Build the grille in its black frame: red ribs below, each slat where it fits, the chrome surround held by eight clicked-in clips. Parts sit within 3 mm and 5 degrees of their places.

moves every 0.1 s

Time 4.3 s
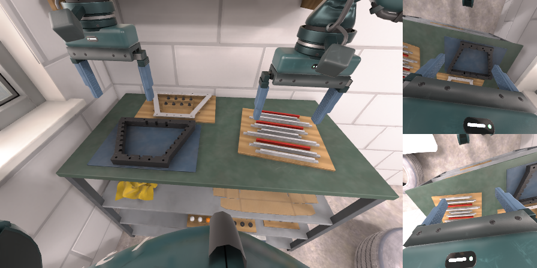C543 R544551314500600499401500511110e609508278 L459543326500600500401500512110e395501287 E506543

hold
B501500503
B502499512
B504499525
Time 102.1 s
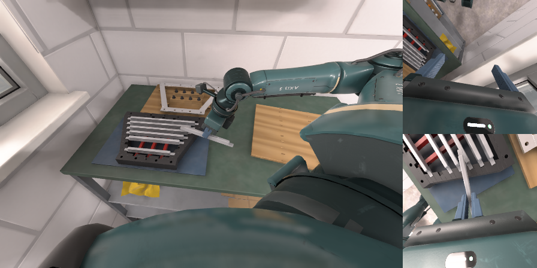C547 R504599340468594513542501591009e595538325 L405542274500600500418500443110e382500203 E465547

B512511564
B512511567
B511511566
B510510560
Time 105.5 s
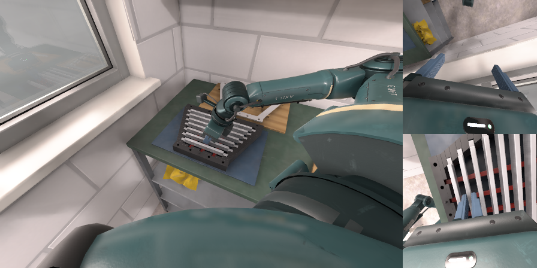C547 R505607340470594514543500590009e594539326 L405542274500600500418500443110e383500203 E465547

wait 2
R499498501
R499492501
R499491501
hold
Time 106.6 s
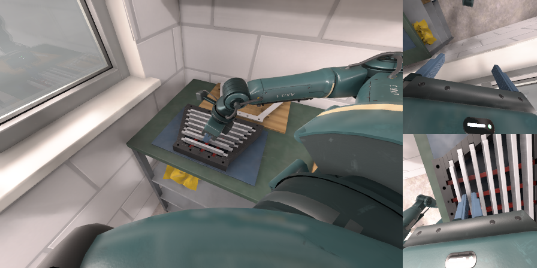C547 R504605340469594514543501590009e595539326 L405542274500600500418500443110e383500203 E465547

R500509500
R501510500
R501509500
hold
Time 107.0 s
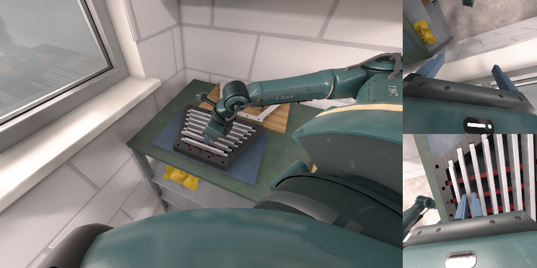C547 R504606341468594515543500590009e595540326 L405542274500600500418500443110e383500203 E465547

hold
R501505499
R502502499
R502498499
R502495499
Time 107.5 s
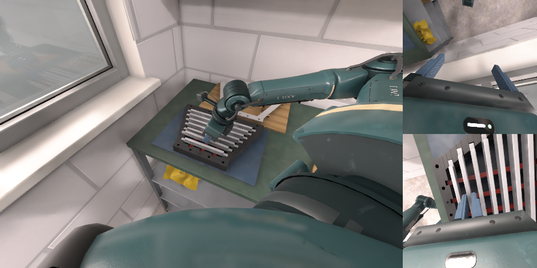C547 R504606340468594515543501590009e595539325 L405542274500600500418500443110e383500203 E465547

R501495500
hold
R500499500
hold
R500500500
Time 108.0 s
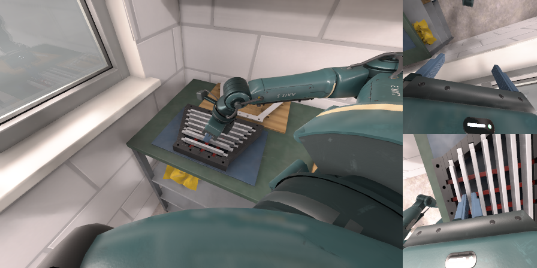C547 R505604340469594514543501590009e595539325 L405542274500600500418500443110e383500203 E465547

R500503500
R501505500
R500506500499499499500
R500507500499500498500
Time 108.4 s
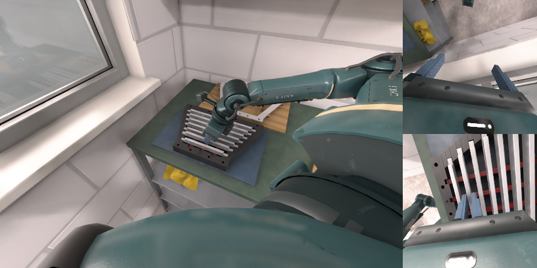C547 R505606340470595513543501590009e595539326 L405542274500600500418500443110e383500203 E465547

hold
hold
hold
R500501500500500500510
R500501500500500500507
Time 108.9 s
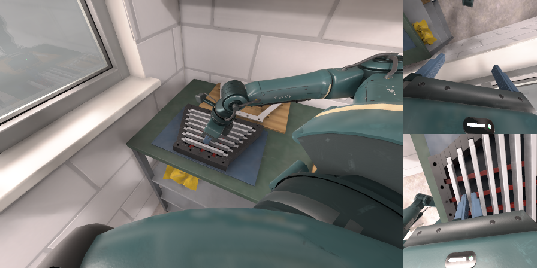C547 R505607340471595513543501590009e594540326 L405542274500600500418500443110e383500203 E465547

hold
hold
hold
hold
R502484503
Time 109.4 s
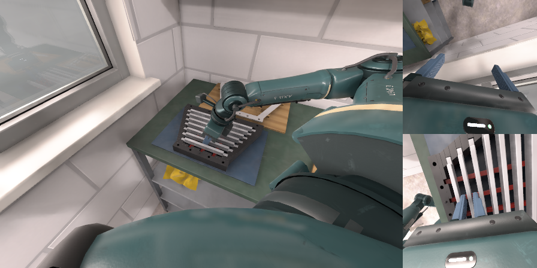C547 R505607340471595513543501590016e594540326 L405542274500600500418500443110e383500203 E465547

R507469508499500499526
R519473521498500496500
R531486534496500493500
R537496541495500492500
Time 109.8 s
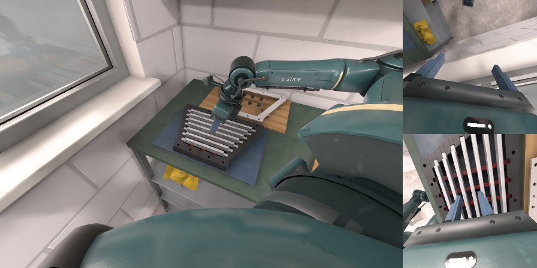C547 R512597349476597510543501590036e597538323 L405542274500600500418500443110e383500203 E465547

R537500542496500492500
R537501541497500491500
R538501542497500491500
R538501542496501492500e493496507 Le500500500
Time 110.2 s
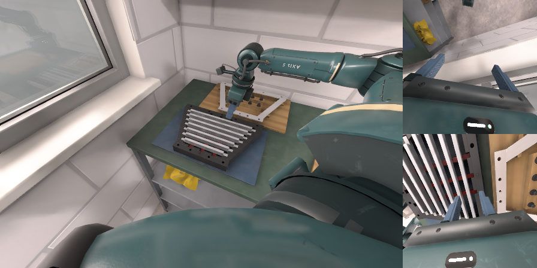C547 R530598369490599504543501590042e597538323 L405542274500600500418500443110e383500203 E465547

R537501541496501492500
R532500537497500492500
R526501529498500493500
R515500516
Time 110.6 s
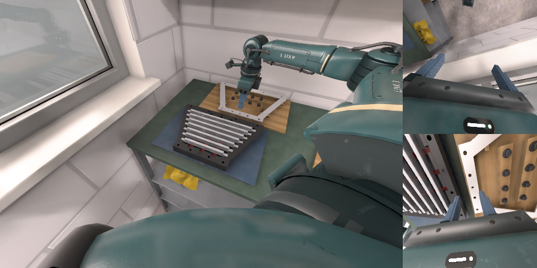C547 R542598382499600499544501590042e593536327 L405542274500600500418500443110e383500203 E465547

hold
R500500501
hold
hold
